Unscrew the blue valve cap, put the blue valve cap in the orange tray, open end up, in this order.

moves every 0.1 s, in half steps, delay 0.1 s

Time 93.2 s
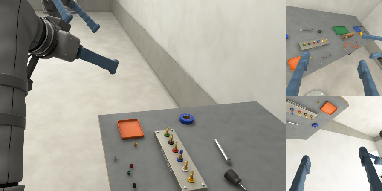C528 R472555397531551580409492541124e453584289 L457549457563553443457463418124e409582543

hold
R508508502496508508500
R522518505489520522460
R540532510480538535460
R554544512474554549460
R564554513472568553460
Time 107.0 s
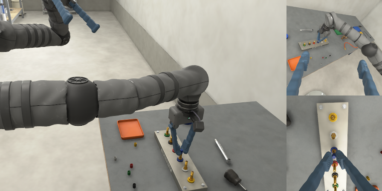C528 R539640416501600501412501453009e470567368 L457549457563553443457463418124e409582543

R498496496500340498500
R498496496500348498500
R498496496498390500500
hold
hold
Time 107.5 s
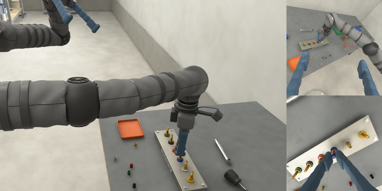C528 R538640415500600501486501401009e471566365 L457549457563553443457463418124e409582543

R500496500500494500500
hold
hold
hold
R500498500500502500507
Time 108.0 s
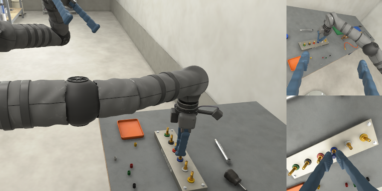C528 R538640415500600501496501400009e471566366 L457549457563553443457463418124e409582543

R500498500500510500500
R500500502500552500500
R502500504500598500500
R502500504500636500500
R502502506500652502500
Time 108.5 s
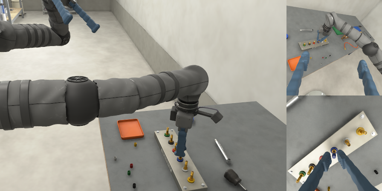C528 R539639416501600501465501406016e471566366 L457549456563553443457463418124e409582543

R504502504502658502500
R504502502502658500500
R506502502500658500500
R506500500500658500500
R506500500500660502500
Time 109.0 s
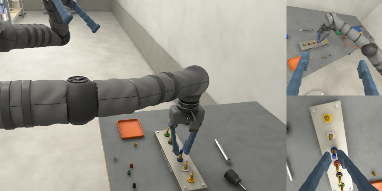C528 R539640416500600501401500490016e470567369 L457549456563553443457463418124e409582543

R506500496500660500500
R506500496502660500500
R504500498502658500500
R504500496500660502500e500510500
R502500496500660502500
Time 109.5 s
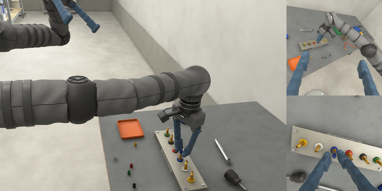C528 R540640416501600501447500585016e470568371 L457549456563553443457463418124e409582543

R500500494500660502500
R500500494500658502500
R498500494500658502500
R496500496500660502500
R494500496500660500500
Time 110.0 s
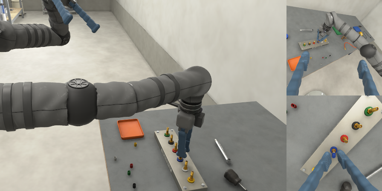C528 R540640415500600501554499584016e470569370 L457549457563553443457463418124e409582543

R494500496500660500500
R494500496500658500500
R494502500502658502500
R494500500502660502500e500518492
R494500502502660502500
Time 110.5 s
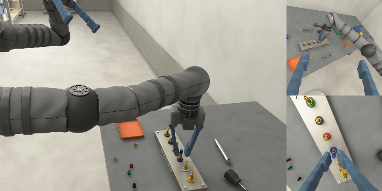C528 R539640414501600501599499488016e471571366 L457549457563553443457463418124e409582543

R496500504500660502500
R496500504500652502492
R498500504500610500500
R498500502500554500500
R500500498500476500500
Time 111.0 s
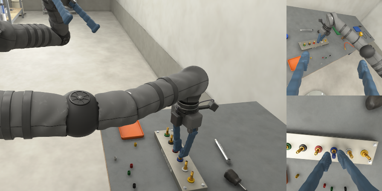C528 R538640415501600501544500410012e470573366 L457549457563553443457463418124e409582543

R502500496500410500500
R504500496500366500500
R504500496500348498497
R506500496500342498500
R506500498500342498500
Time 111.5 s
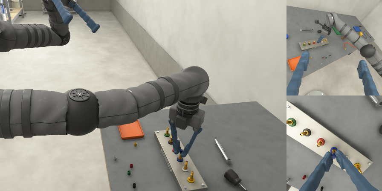C528 R539640415500600501591500459008e471572365 L457549457563553443457463418124e409582543

R506500498498340498500
R506500500498340498500
R506500500498340498500
R506500502498342498500
R506500504498342498500
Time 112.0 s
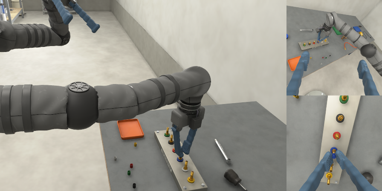C528 R540640415500600501577499564008e470570368 L457549457563553443457463418124e409582543

R504500504500340498500
R504500504500340498500
R502500504500340498500
R502500506500340498500
R500500506500340498500
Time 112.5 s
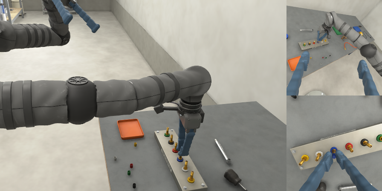C528 R540639416500600501486499599008e469568371 L457549457563553443457463418124e409582543

R498500504500340498500
R498500504500340496500
R496500502500340496500
R496500502500340498500
R496500500500340498500e505500488
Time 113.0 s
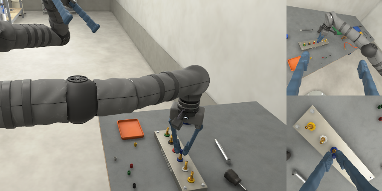C528 R540639416500600501405500531008e470567370 L457549457563553443457463418124e409582543

R496500500498340498500e503500488
R496498498500340498500e505498484
R496498498500340498500e505496484
R498498496500340500500
R498496496500348498500
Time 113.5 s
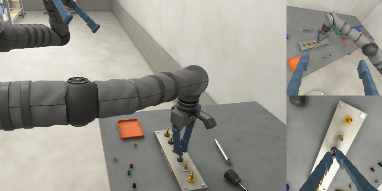C528 R538639416500600501440501420008e471567367 L457549457563553443457463418124e409582543

R498496496500390498500
hold
hold
R500496500498494500500
hold
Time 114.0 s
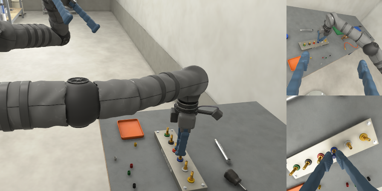C528 R538639415501600501495501400008e471566365 L457549457563553443457463418124e409582543

hold
hold
hold
R500498500500502500508
R500498500500510500500
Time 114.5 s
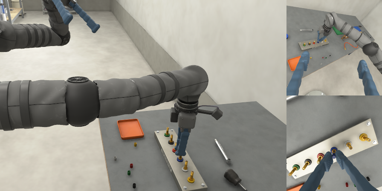C528 R538639415501600500495501400008e471566366 L457549457563553443457463418124e409582543

R500500502500552500500
R500502504502598500500
R502504506502636502500
R504502504502652502500
R504502504500658502500
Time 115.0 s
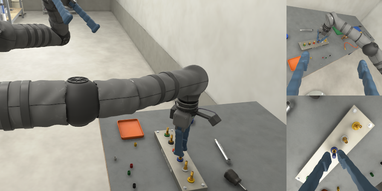C528 R539639416501600501445501417016e471566366 L457549456563553443457463418124e409582543

R504500502500658502500
R506500502500658500500
R506500500500658500500
R506500498500658500500
R506500498502660500500
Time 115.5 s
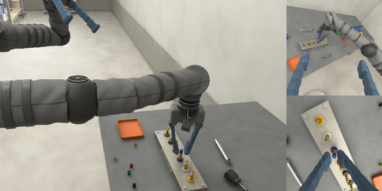C528 R540639416500600501401500513016e470567370 L457549457563553443457463418124e409582543

R506500496500660500500
R504500496500660502500
R502500496502658502500
R500500496502658502500
R502502492500658500500
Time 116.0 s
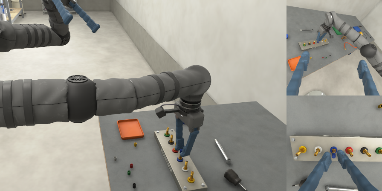C528 R540639416500600501469499595016e469568372 L457549457563553443457463418124e409582543

R500500494500660502500e503512488
R498500496500660502500
R496500496500660502500
R496500496500658502500
R494500498500658502500
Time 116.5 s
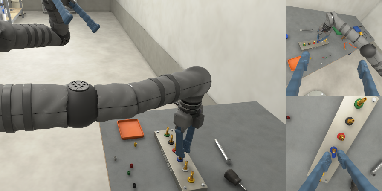C528 R540639415500600501572499569016e470570369 L457549456563553443457463418124e409582543

R494500498500658502500
R494500498500660502500
R494500500500660500500
R494500502500660500500
R494500504500658500500
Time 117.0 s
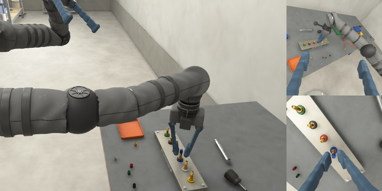C528 R539639414501600501594500466016e471571366 L457549457563553443457463418124e409582543

R496500506502650502491
R498502504502610502500
R500502500500556502500
R500500498500476500500
R502498496500410498500
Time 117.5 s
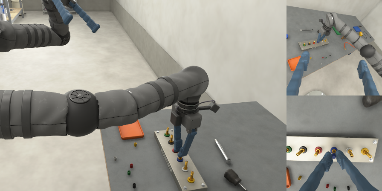C528 R538640415500600501542501409009e471573365 L457549457563553443457463418124e409582543

R504498496500366498500
R504498496500348498500
R506498496498342498500
R506498498498340498500
R506498498498340498500
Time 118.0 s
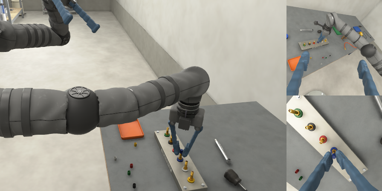C528 R539640414500600501595500469009e471571365 L457549457563553443457463418124e409582543

R506498500498340498500
R506498502498342498500
R506498502500342498500
R506498504500340498500
R504498504500340498500
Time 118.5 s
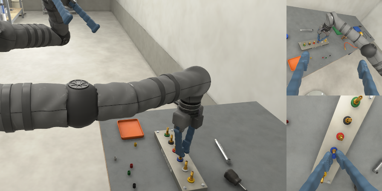C528 R540640415500600501561499579009e470569368 L457549457563553443457463418124e409582543

R504498504498340498500
R502498506498340498500
R500498506498340498500
R500498506500340498500
R498498504500340498500e502502490
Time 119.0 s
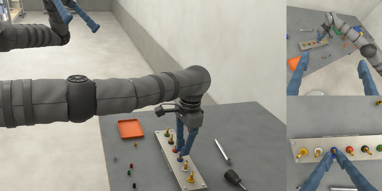C528 R540639416500600500455500589009e469568372 L457549457563553443457463418124e409582543

R498498504500340498500
R496498502500340498500
R496498502500340498500
R496498500500340498500
R496498500500340500500
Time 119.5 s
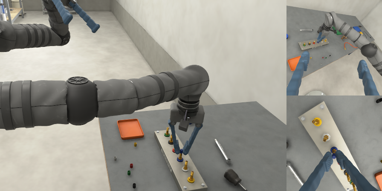C528 R539639416501600501400501497009e470568369 L457549457563553443457463418124e409582543

R496496498500340500500
R496496498500340498500
R496496496500340498500
R498496496500350498500
R498496496498390500500
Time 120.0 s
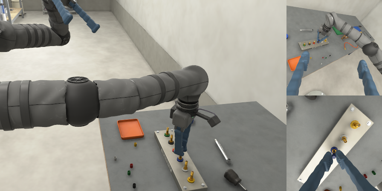C528 R538639416500600501459501409009e471566366 L457549456563553443457463418124e409582543

hold
hold
hold
hold
hold
R500496500500500500507
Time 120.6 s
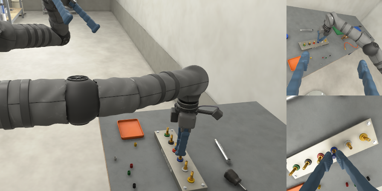C528 R538639415500600501495501400009e471565366 L457549457563553443457463418124e409582543

R500498500500510500500
R500498502500552500500
R500498504500600500500
R502500504500636500500
R504500504502652500500
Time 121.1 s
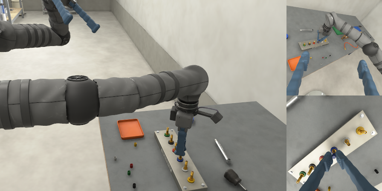C528 R538639416500600501472501404009e471566367 L457549457563553443457463418124e409582543

R504500504502656500500
R504502504502658502500
R504500502500658502500
R506500500500660502500
R506500500500660500500e495512512
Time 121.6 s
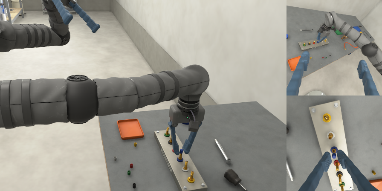C528 R539639416500600501400500491016e470567369 L457549457563553443457463418124e409582543

R506500498500658500500
R504502498500658500500
R504500496500658500500
R502502496500660500500
R502500494502660502500
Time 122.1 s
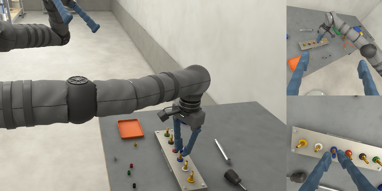C528 R540639416500600501439500579016e469568371 L457549457563553443457463418124e409582543

R500500494502660502500
R500500494502658502500
R498500494500658502500
R498500494500658502500
R496500496500660502500
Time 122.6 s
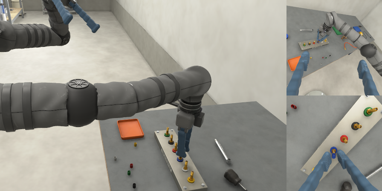C528 R540639415500600501555499584016e470569369 L457549457563553443457463418124e409582543

R494500498500660502500
R494500498500660500500e503514482
R494500500500658502500
R494500500500658502500
R494500502500658502500
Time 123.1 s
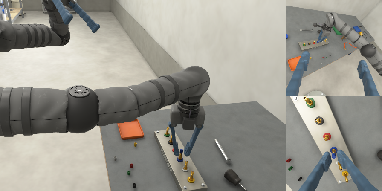C528 R539639414500600501599500487016e471571366 L457549456563553443457463418124e409582543

R494500504500660502500
R496502504500652500492
R498500504500610500500
R498500502500554500500
R500500498500476500500
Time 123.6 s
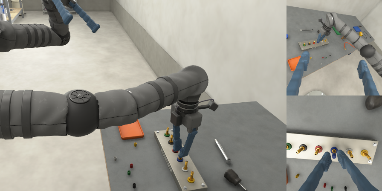C528 R538639415501600500544500410011e471573365 L457549457563553443457463418124e409582543

R502500496500410500500
R504500496500366500500
R504500496500348498497
R506500496500342498500
R506500498500342498500
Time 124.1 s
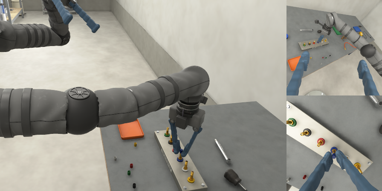C528 R539639415500600501591500458009e471571365 L457549457563553443457463418124e409582543

R506500498498342498500
R506500500498340498500
R506500502498340498500
R506500502500340498500
R506500504500340498500
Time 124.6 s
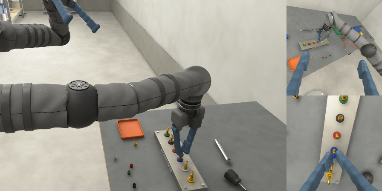C528 R540639415500600501577500564008e470569368 L457549457563553443457463418124e409582543

R504500504500340498500
R504500506500340496500
R502500506500340496500
R500500506500340498500
R500500506500342498500
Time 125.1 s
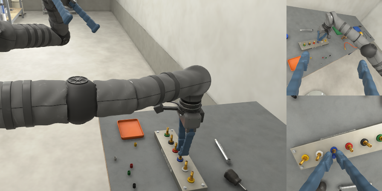C528 R540639416500600501476499597008e470568370 L457549456563553443457463418124e409582543

R498500504500342498500
R496500504500340498500
R496500504500340498500e505502488
R496500502500340498500
R496498500500340498500
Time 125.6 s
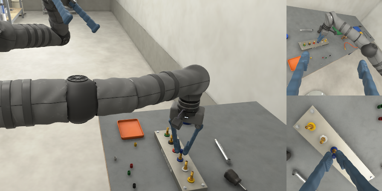C528 R539639416500600501402500520008e470567370 L457549457563553443457463418124e409582543

R494498500500340498500
R496498498498340498500
R496496498498340500500
R496496496498340500500
R498496496500350500500
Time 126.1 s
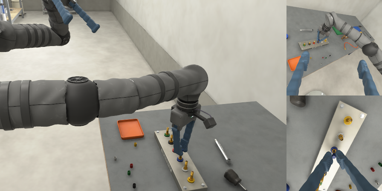C528 R539639416501600500440501420008e471566367 L457549457563553443457463418124e409582543

R498496496500392500500
R500496498500440500500
hold
R500496500
hold
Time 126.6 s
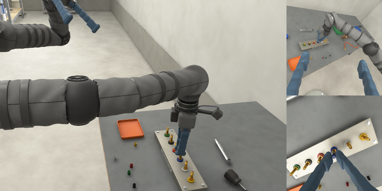C528 R538639415500600501495501400009e471565366 L457549457563553443457463418124e409582543

hold
R500496500500500500507
R500498500500510500500
R500498502500552500500
R502500504500600500500
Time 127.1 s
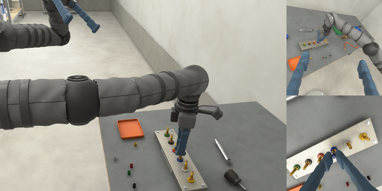C528 R538639415500600501494501400009e471565366 L457549457563553443457463418124e409582543

R502500504500636500500
R502502504500650502500
R504502502500656502500
R504502502502658502500
R506502502500660500500
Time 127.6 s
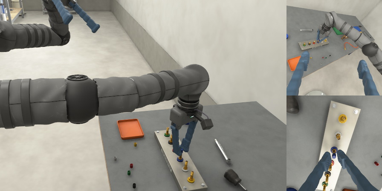C528 R539639416500600501421500439016e470566368 L457549456563553443457463418124e409582543

R506500500500658500500
R506500500500658500500
R506500498500658500500
R506500496500660500500e498512504
R504500496500660500500
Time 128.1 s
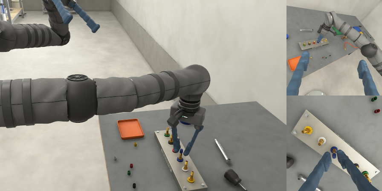C528 R540639416500600501416500555016e470567371 L457549456563553443457463418124e409582543

R502500496502660500500
R502500494502658502500
R500500494502658502500
R498500494500658502500
R498500494500658502500
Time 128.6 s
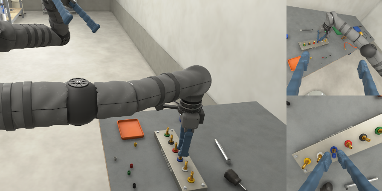C528 R540639415500600501513499599016e470569370 L457549457563553443457463418124e409582543

R498500496500660502500
R496500496500660502500
R494500498500660502500
R494502498500658502500
R494502500500658500500
